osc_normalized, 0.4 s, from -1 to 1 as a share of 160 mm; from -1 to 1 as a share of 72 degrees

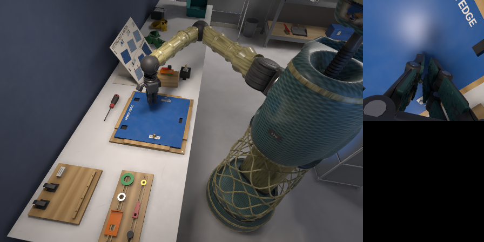R 461 -574 97, 1 0 -100, -19 -98 0, 10. Base. Camera 828 136 873, -41 -49 -77, -81 59 5

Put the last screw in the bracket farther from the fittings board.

[-0.338, -0.177, -0.046, 0.001, -0.003, 0.040, 1.00, 0.000, 0.000, 0.000]
